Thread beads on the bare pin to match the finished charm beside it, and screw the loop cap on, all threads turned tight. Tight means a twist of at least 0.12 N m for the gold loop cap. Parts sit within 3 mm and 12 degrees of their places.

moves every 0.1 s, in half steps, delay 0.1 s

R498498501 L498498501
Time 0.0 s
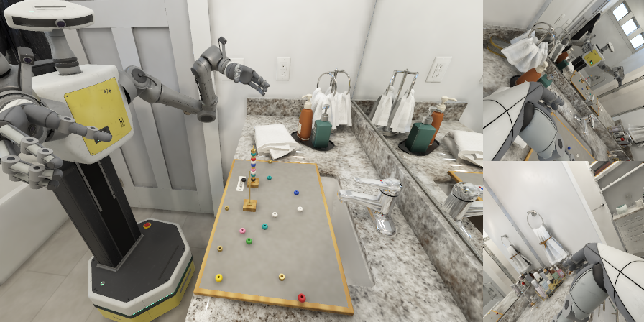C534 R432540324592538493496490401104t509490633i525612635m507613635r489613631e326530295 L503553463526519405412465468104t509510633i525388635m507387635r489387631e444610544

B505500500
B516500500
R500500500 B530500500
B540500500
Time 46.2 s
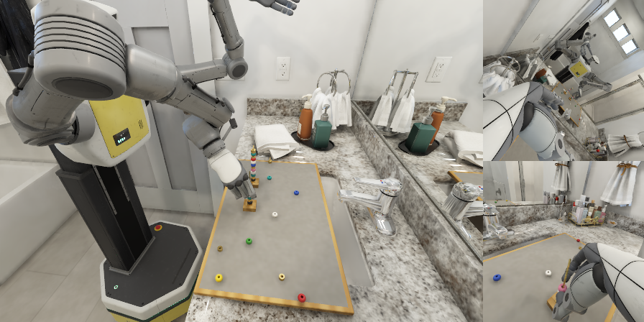C534 R497607373541590513534497406009t517533622i518569624m507547577r490543569e437508332 L522488459526519405412465468104t509510633i525388635m507387635r489387631e484550534

R478502429m500500502e461498449
R488508410502502499500e453502440
R499510402500502497500e452510439
R512512402500500497500e454514445
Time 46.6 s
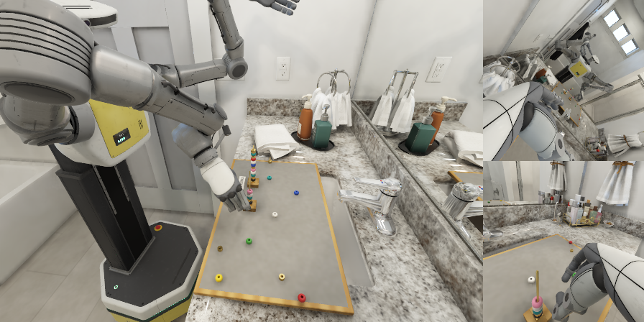C534 R494608358542590513534498406009t517533622i518569624m507547580r489543571e428509320 L522488458526519405412465468104t509510633i525388635m507387635r489387631e484550534

R525512404e459518451
R533512407500500497500e469522458
R539512410e477524467
R541512413e486524475
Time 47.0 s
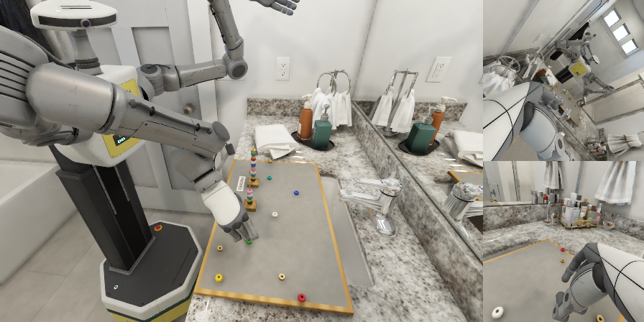C534 R500611338543589514534498406009t517533622i518569624m507547580r489543571e420512311 L522488458526519405412465468104t509510633i525388635m507387635r489387631e484550534

R542516418500502497500e493526480
R537516433e502526487
R526516451e506522495
R516510473
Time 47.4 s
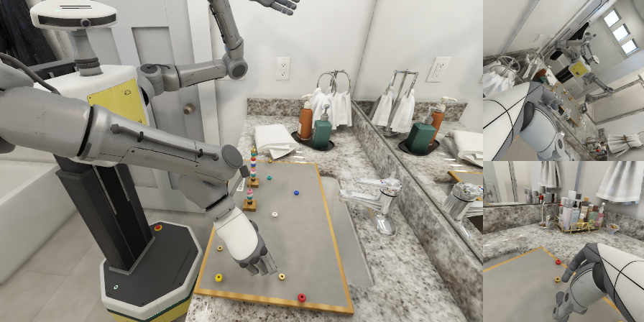C534 R508615322544589514534498406009t517533622i518569624m507547580r489543571e418517307 L522488458526519405412465468104t509510633i525388635m507387635r489387631e484550534

R505504490
hold
hold
hold
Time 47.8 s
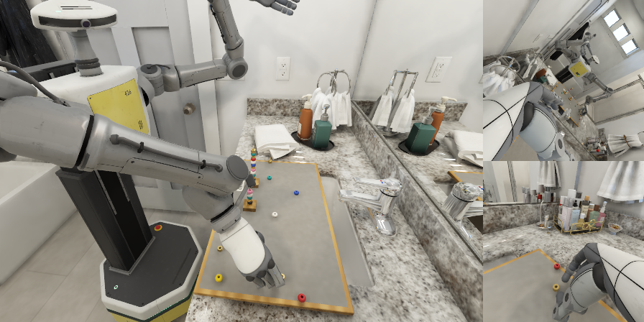C534 R509616320544589513534497406009t517533622i518569624m507547580r489543571e419517307 L522488458526519405412465468104t509510633i525388635m507387635r489387631e484550534

hold
R500498503
hold
hold
hold
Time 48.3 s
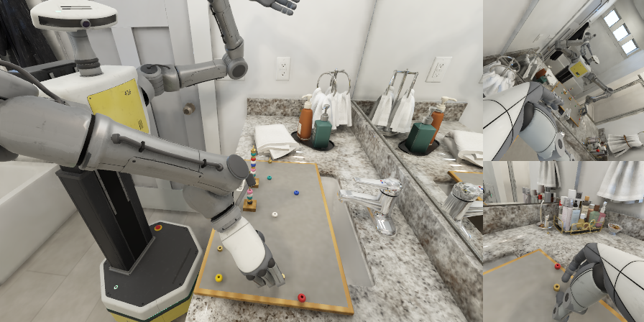C534 R510616320544589513534497406009t517533622i518569624m507547580r489543571e419517308 L522488458526519405412465468104t509510633i525388635m507387635r489387631e484550534

R507502496
R517506493
R520510493
R516514497502498499500
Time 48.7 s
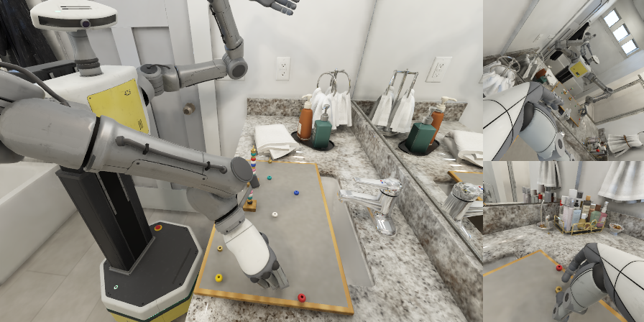C534 R513617319544589513534497406009t517533622i518569624m507547580r489543571e421519308 L522488458526519405412465468104t509510633i525388635m507387635r489387631e484550534

R509516498
R500516497t501502500i500498500
R497512500t501505500i500495500
R497508500t501505500i500495500
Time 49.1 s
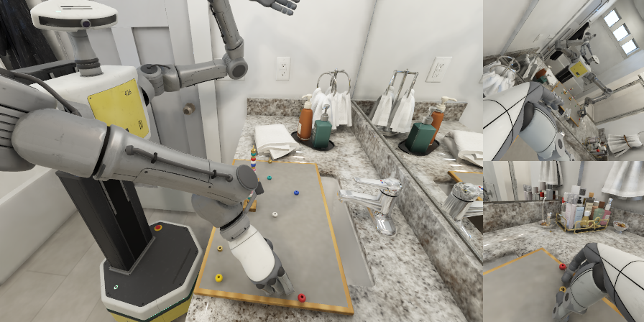C534 R514621318544588514534498406006t517535622i518567624m507547580r489543571e422522308 L522488458526519405412465468104t509510633i525388635m507387635r489387631e484550534

R498502501t501505500i501494500
Rt501505500i501494500
Rt501505500i501494500
Rt500502499i500498498
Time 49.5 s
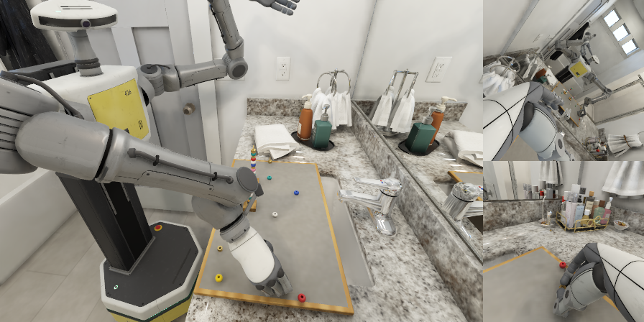C534 R514621318545588514534498406000t518539623i519562625m507547580r489543571e423522308 L522488458526519405412465468104t509510633i525388635m507387635r489387631e484550534

Rt500504498i500496497m500500497r500500498
Rr500500497
Rt501505498i501495498m500500496r500500497
Rm500500497r500500497
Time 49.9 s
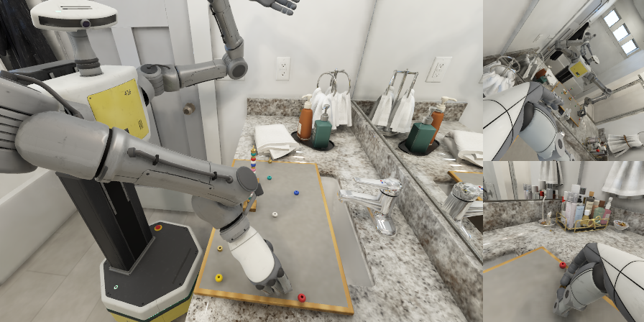C534 R514621318545588514534498406000t518539622i519561624m507547577r490544568e423522308 L522488458526519405412465468104t509510633i525388635m507387635r489387631e484550534

R497494503i501496499m500500497r500500497
R495482510t500504499m500500497r500501498
R490466525499498498500m500500499
R480452544500494500500
